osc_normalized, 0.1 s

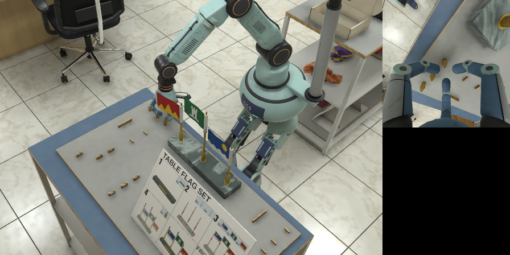R 471 -113 908, 5 3 -100, 98 17 5, 28, tips 0 -22 132, 19 11 133, -19 11 133. Base. Camera 1191 853 2137, -45 -51 -73, -76 65 2

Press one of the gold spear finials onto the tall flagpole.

[0.000, 0.000, 0.000, 0.000, 0.000, 0.000, 0.60, 0.000, 0.000, 0.000, 0.000, 0.000, 0.000, 0.000, 0.000, 0.000, 0.000, 0.000, 0.000]
